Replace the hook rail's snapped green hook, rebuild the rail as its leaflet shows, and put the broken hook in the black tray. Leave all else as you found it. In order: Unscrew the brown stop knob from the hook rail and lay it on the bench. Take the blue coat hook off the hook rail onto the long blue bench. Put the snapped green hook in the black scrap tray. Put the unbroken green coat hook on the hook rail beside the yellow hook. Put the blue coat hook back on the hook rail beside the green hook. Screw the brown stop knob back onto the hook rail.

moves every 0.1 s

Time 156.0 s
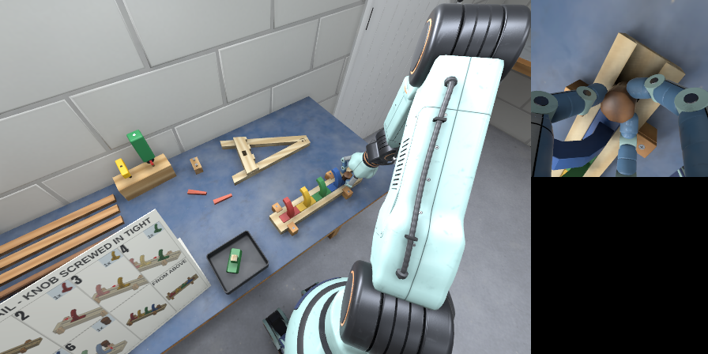C555 R574682377484595525551530419026t500478645i521504644m490517642e563543330

hold
Rt500523488i470491481m518473483
R499499501501496501500t500508497i489497496m507492496
R499499502501491501500t500499500i501500500m499500500
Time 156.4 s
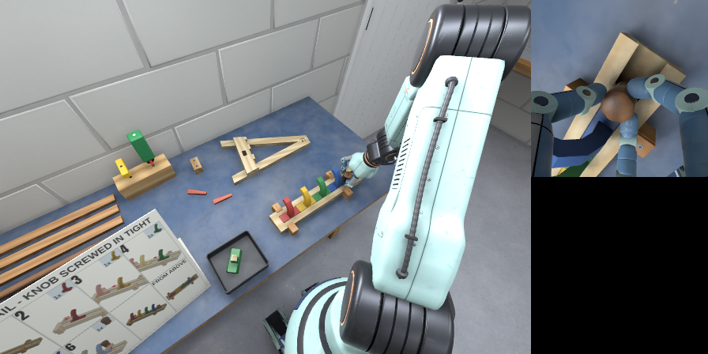C555 R574682377482595525554531422028t500478645i522505644m489518643e563543330

R499499502500490500500t500497500i502501500m497501500
R499500501500490500500t500495500i504501500m496501500
R499500501500493500500t500492501i505506501m491501502
R500498500500496500500t500494501i506508502m489501503
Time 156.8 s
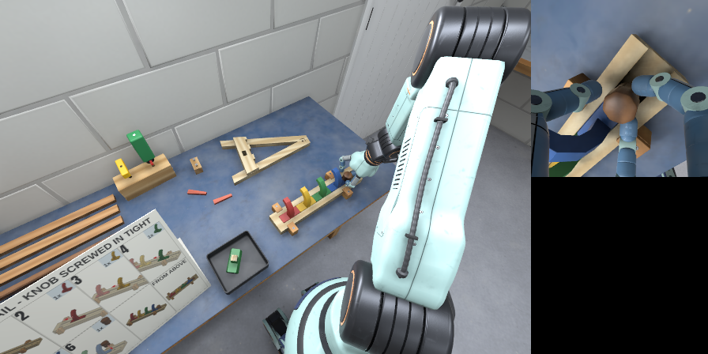C555 R573681377479595523563531429039t500471646i526509645m483520644e564544330

R500490500i503508502m485497504
R500480500i501505501m491496502
R501472498m496496501
R503469496t500499501i499501500
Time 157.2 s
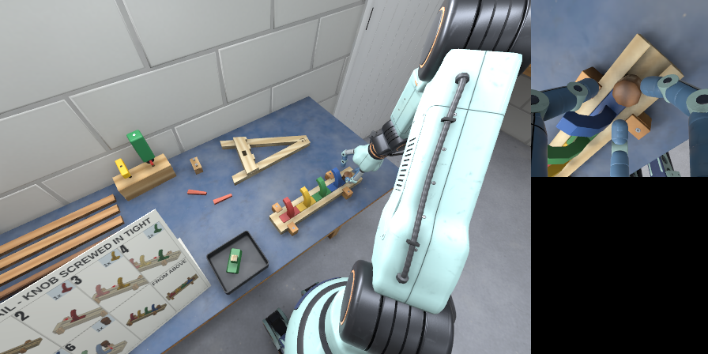C555 R574672377479595523563531429047t500469646i528515647m472516647e562538326

R506467492
R509465487t500499500
R511464483
R512466483500500500500
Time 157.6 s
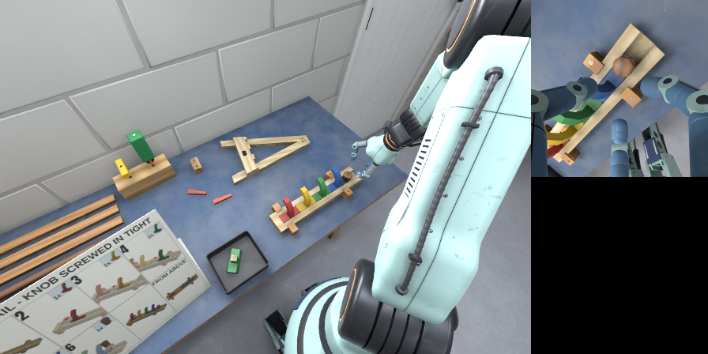C555 R578656371479595523563531429047t500468646i527515646m472516647e560528315

R510473486
R507480490
R503490495
hold
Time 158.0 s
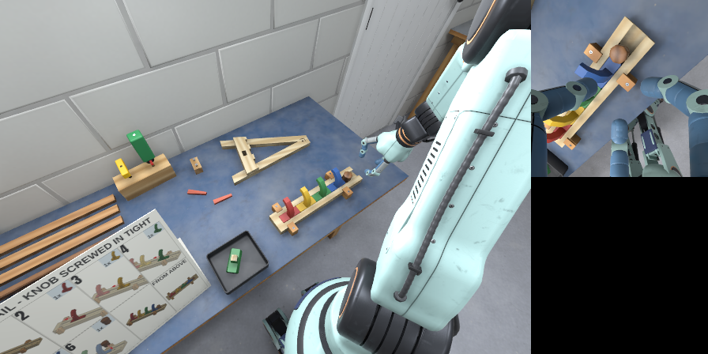C555 R581649367479595523563531429048t500468646i527515646m473516647e559523308

R500500500
hold
hold
hold
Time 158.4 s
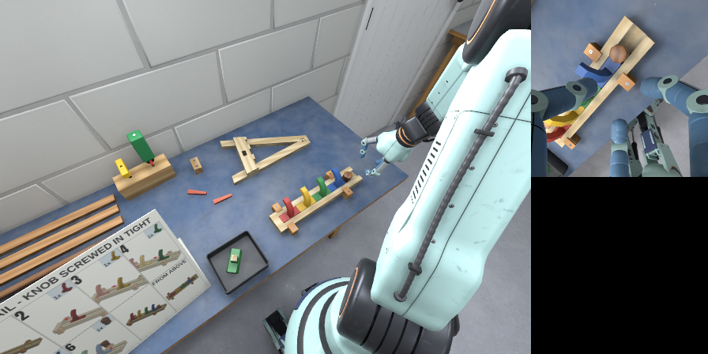C555 R581649367479595523563531429048t500468646i527515646m473516647e559523308

hold
hold
hold
hold
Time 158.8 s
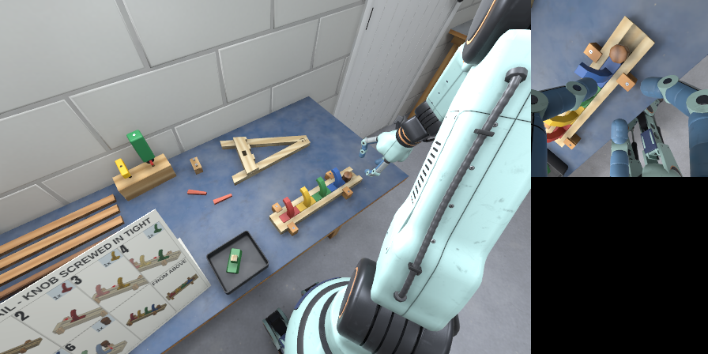C555 R580649367479595523563531429048t500468646i527515646m473516647e559523308

done
